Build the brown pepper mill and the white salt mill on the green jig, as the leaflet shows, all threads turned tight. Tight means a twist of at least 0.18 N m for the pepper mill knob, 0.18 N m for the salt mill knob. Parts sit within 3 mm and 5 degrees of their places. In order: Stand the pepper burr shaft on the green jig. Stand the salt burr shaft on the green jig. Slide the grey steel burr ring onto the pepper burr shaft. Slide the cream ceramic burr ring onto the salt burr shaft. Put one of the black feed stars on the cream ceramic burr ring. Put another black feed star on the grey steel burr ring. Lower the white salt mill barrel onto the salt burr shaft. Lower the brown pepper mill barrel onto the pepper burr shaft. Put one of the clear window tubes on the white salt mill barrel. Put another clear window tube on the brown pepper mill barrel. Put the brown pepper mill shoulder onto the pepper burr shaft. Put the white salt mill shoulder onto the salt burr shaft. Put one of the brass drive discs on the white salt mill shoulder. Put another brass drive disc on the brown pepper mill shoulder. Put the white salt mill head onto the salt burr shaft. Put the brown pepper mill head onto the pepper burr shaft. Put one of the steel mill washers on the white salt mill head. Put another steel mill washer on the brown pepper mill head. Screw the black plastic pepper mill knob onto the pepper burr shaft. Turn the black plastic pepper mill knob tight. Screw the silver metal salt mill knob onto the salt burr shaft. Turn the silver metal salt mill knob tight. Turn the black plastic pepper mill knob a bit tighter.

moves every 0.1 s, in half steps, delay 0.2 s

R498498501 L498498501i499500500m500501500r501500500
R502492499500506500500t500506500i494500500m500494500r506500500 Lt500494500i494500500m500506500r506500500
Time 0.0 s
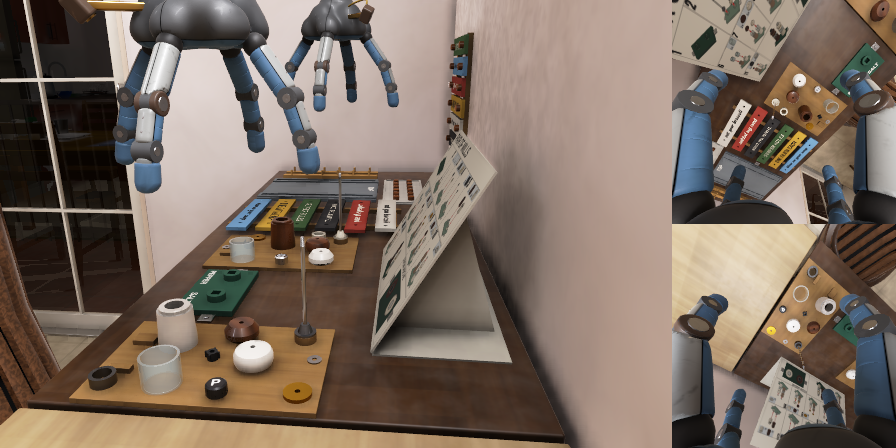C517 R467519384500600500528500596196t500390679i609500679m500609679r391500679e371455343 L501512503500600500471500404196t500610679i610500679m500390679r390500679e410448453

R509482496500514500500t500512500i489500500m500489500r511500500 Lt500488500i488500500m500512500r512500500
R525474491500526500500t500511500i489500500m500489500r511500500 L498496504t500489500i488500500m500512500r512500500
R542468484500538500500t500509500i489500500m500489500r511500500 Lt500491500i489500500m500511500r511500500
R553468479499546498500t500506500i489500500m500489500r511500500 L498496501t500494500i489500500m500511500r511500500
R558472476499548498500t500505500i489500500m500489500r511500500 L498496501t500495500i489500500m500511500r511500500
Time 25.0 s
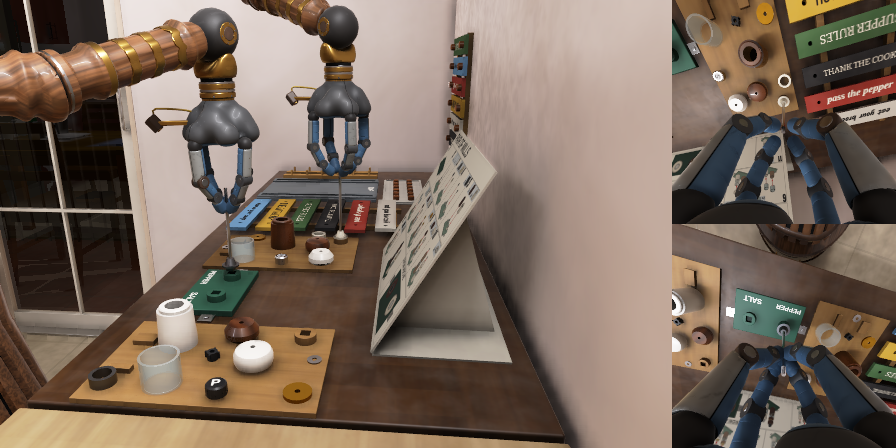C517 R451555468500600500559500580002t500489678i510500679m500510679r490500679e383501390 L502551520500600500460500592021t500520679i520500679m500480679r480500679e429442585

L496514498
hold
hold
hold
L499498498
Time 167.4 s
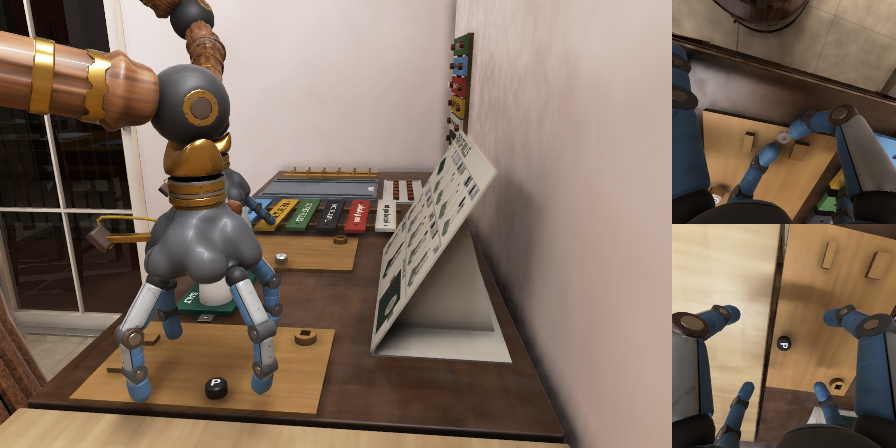C517 R463577381500600500566500575154t500410679i583500679m500583679r417500679e374475335 L439592513504600505419500559026t500523662i646500658m500477662r354500658e409467594

Rt500509500i488500500m500488500r512500500 Lt500501501m500499501
R498500501t500509500i488500500m500488500r512500500
R498500501t500509500i488500500m500488500r512500500 Lm500499502
Rt500509500i488500500m500488500r512500500
R498500501t500511500i488500500m500488500r512500500 Lt500501502
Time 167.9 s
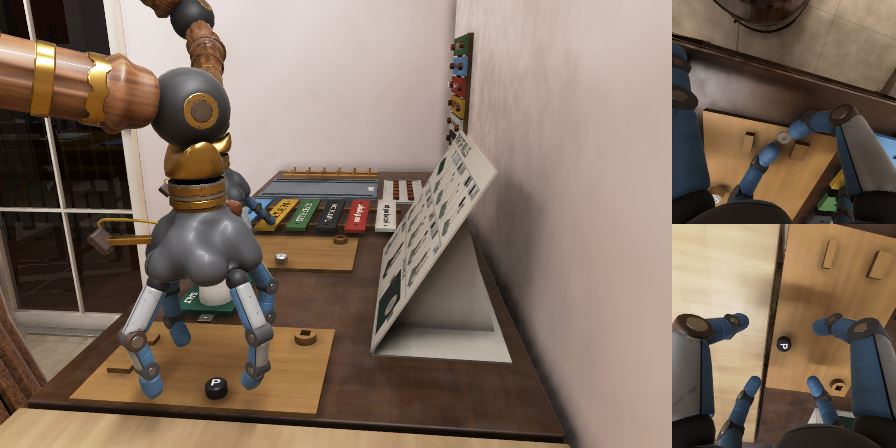C517 R463577381500600500566500575122t500424679i565500679m500565679r435500679e374475336 L439592513504600505419500559026t500523662i646500658m500477662r354500658e409467594

R498502501t500512500i488500500m500488500r512500500 Lm500498502
Rt500512500i488500500m500488500r512500500
R498500501t500512500i488500500m500488500r512500500
R498502501t500513500i488500500m500487500r513500500
Rt500513500i487500500m500487500r513500500
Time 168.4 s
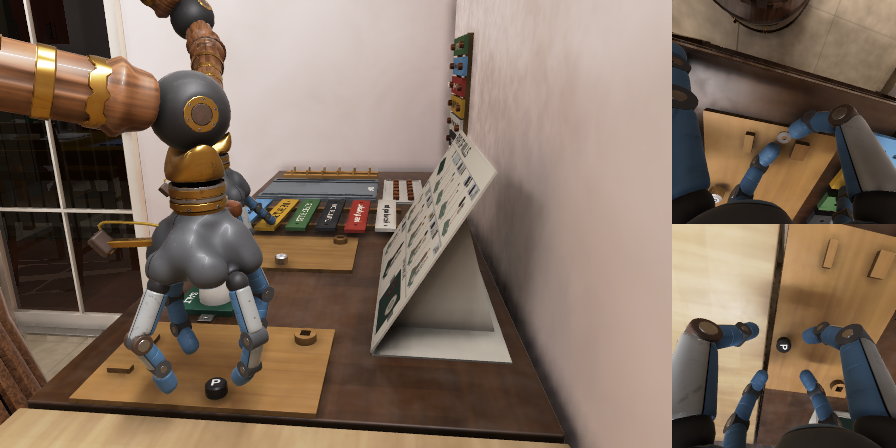C517 R463578381500600500566500575087t500441679i547500679m500548679r452500679e374476336 L439592513504600505419500559026t500523663i646500658m500477663r354500658e409467594

R497500499t500513500i487500500m500487500r513500500
R497500499t500513500i492500500m500492500r508500500 Lt500502502m500497502
R498502501t500513499i494500499m500494499r506500499
Rt500513499i496500499m500496499r504500499
R498500501t500502499i494500498m500494498r506500498
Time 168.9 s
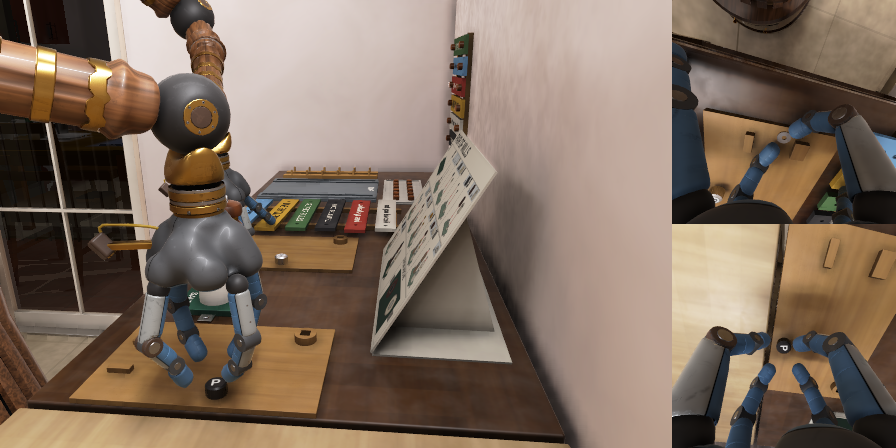C517 R463579381500600500566500575050t500462679i531500679m500531679r469500679e374476336 L439592513504600505419500559026t500523663i646500658m500477663r354500658e409467594

R497502499t500501500i498500500m500498500r502500500
Ri501500500
R498500501t500505499i497500499m500497499r503500499
R498500501t500501500i501500500m500501500r500500501
R498502501i499500500m500499500r501500500
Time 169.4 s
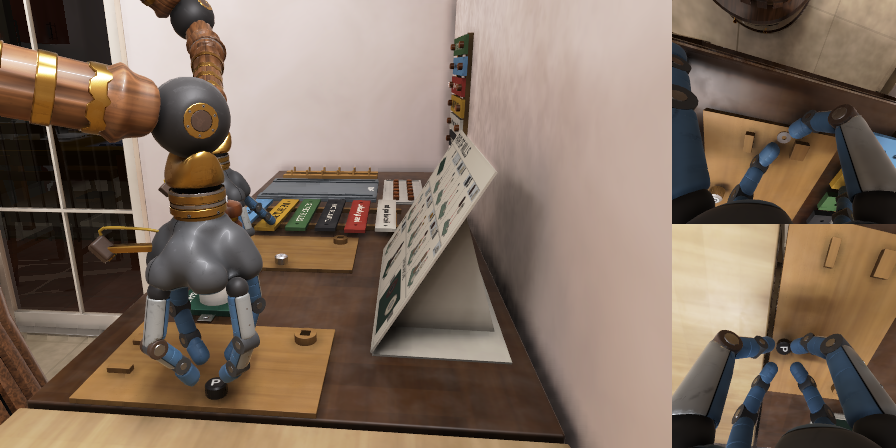C517 R463580381500600500566500575039t500469679i527500678m500527679r473500679e374476337 L439592513504600505419500559026t500523663i646500658m500477663r354500658e409467594

Rt500502499i496500498m500495498r505500498 Lt500503502m500496503
Rt500499500i501500500m500501500r500500499
Rt500503499i497500499m500497498r503500498
Rt500503499i496500499m500496498r504500498
Lt500499501m500501501
Rm500497499 Lt500496500m500504500
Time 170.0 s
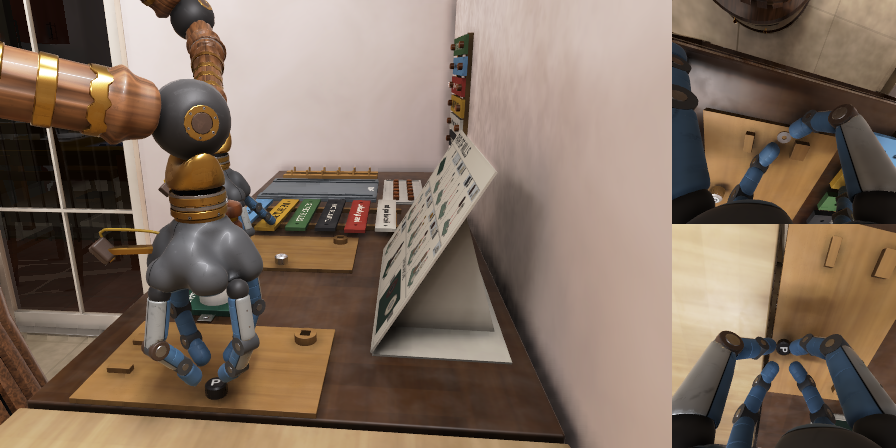C517 R463580381500600500566500575034t500471678i525500677m500525677r476500677e374477337 L439592513504600505419500559027t500523663i646500658m500477663r354500658e409467594

Rt500501500 Lt500495500m500505500
Rt500497502i505500503m500506503r494500503 Lt500495500m500505500
Rt500500501i501500500m500501501r498500501 Lt500496501m500504501
Rt500499501i506500502m500506503r493500503 Lt500496501m500504501
Lt500498501m500501501
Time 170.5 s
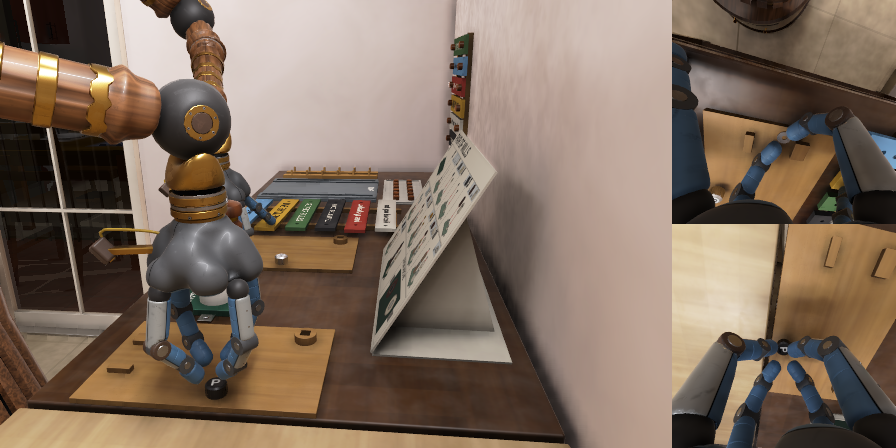C517 R463580381500600500566500575028t500474677i521500677m500521676r479500676e374477337 L439592513504600505419500559017t500518662i646500658m500482662r354500658e409467594

Lt500499499i498500501m500502498r501500501
L498502501t500498497i494500505m500505496r505500505
L498496501i492500506r507500506
L498486501t500497498i492500506m500506497r509500508
L497478499i492500506r508500506
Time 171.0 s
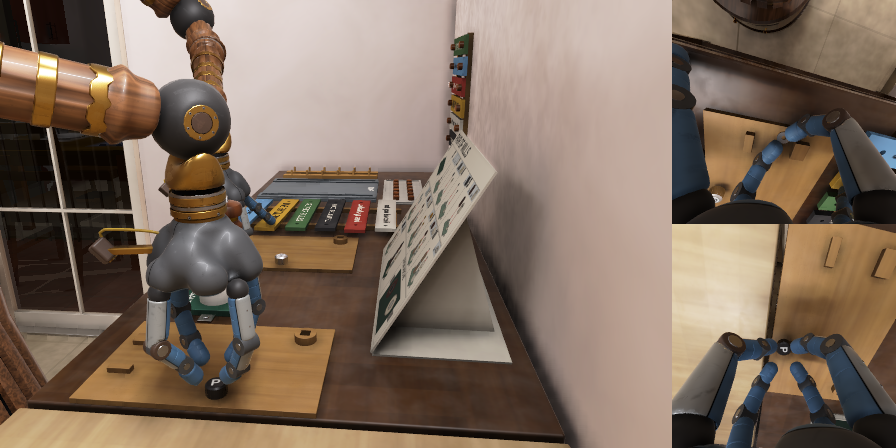C517 R463580381500600500566500575034t500473678i527500678m500527679r473500679e374477337 L439592513504600505419500559013t500516663i643500659m500484663r355500659e409467594

L497474499499502498500i492500505r506500504
L500458493500506500500t500496498i492500505r504500503
L503438483499510503500i492500505r506500504
L509420470499514503500e537452495
L510410457498518501500i495500503r502500501e543448489
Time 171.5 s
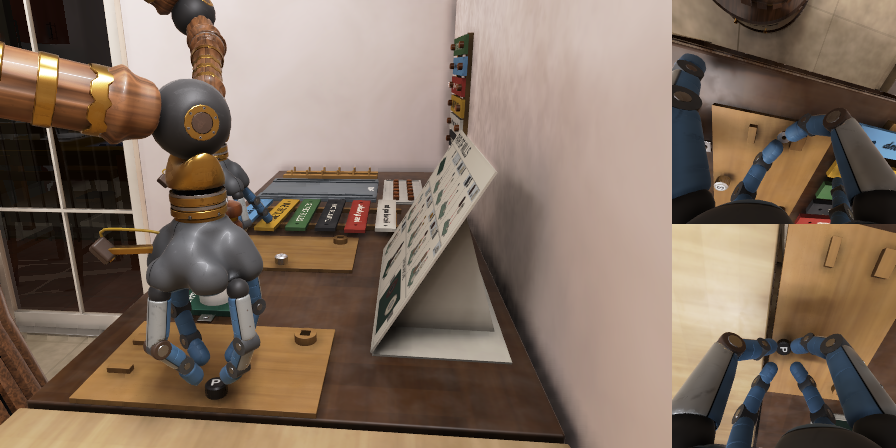C517 R463580381500600500566500575034t500473678i527500678m500527679r473500679e374477337 L439585512504600505420500561013t500516663i631500668m500484663r367500668e410463595

L512408449498520504500i494500503r502500501e546450479
L513410444498518504500e547454469
L516414437499518503500i497500502r503500502e549458461
L516422430499520503500e549464451
L518432421497520502500e548472442
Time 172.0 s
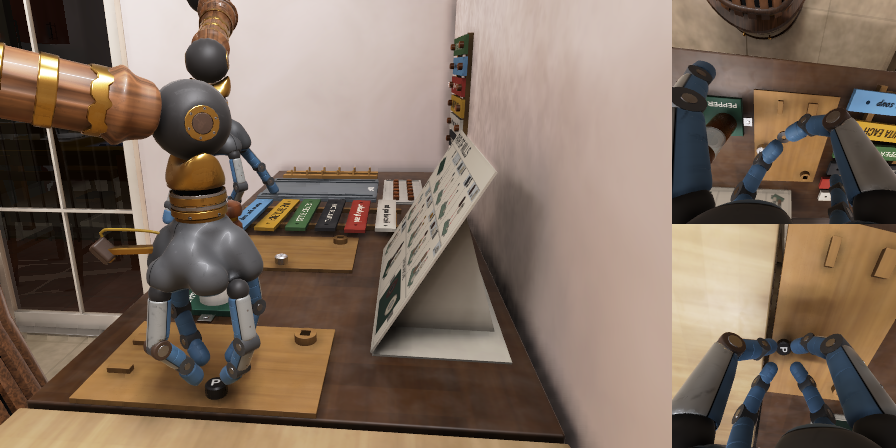C517 R463580381500600500566500575034t500473678i527500678m500527679r473500679e374477337 L442562500503600503431500573013t500516663i622500673m500484663r372500671e420450592

L523444415497518502500e547478433
L523472411497518502500e542494422
L521496412498516501500e536506417
L515514432498512501500
L510522460497510499500
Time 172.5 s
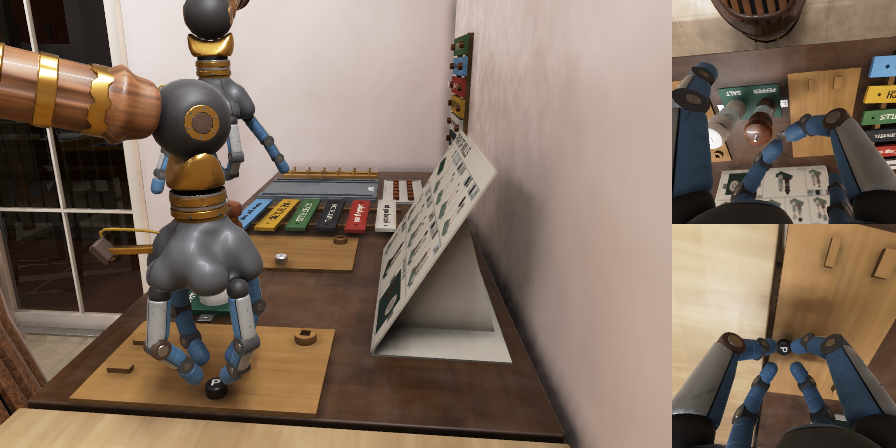C517 R463580381500600500566500575034t500473678i527500678m500527679r473500679e374477337 L448546478501600501446500584013t500516663i621500674m500484663r374500673e433443576

L502516484
L499504498
hold
L499498503500500500500
hold
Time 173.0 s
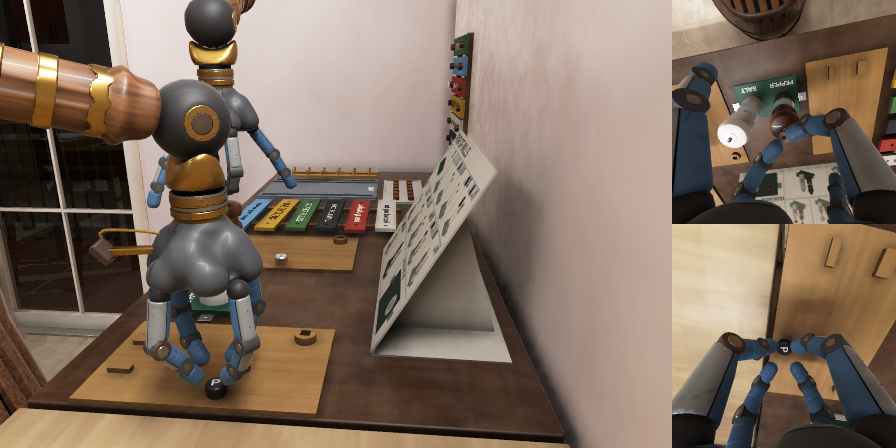C517 R463580381500600500566500575034t500473678i527500678m500527679r473500679e374477337 L451549467500600500452500588013t500516663i621500674m500484663r374500673e436446565

hold
hold
hold
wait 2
L498500504
hold
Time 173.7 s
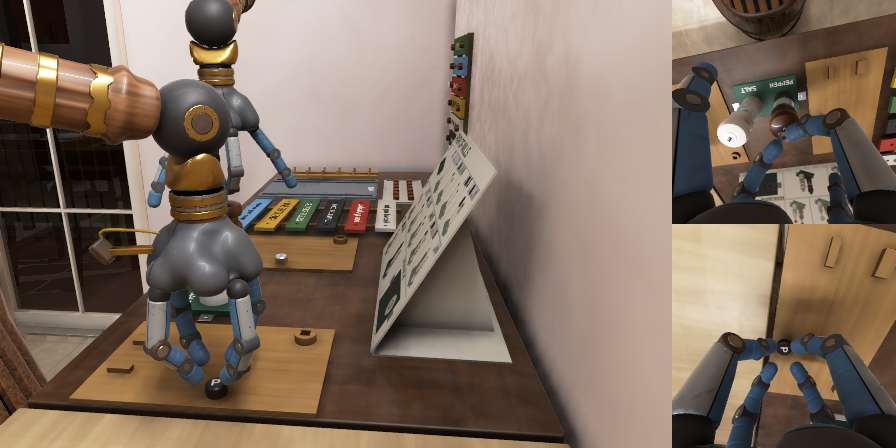C517 R463580381500600500566500575034t500473678i527500678m500527679r473500679e374477337 L451549468500600500452500588013t500516663i621500674m500484663r374500673e436446565

hold
hold
R498508501 L498508501
R498520501 L498516501
R498526501 L497520502
R498526501 L497518502
